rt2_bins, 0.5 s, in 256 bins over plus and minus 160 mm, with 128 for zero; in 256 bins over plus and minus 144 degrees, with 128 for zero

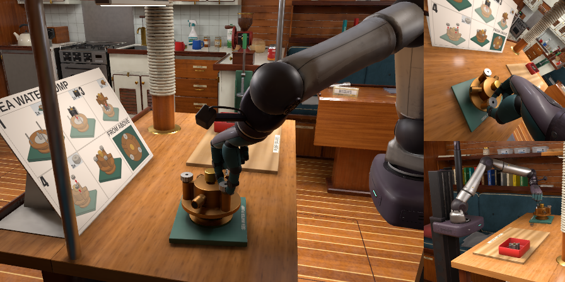R 478 375 113, 0 1 -100, 68 -73 0, 9, tips 15 31 124, 15 64 126, 6 45 63, -10 43 55, -22 42 51. Base. Camera 342 964 432, 25 -90 -36, -96 -27 1

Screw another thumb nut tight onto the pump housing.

0 129 127 128 128 128 134 212 128 111 132 126 146 132 128 128 128 128 128 128 128 128 128 128 128 128
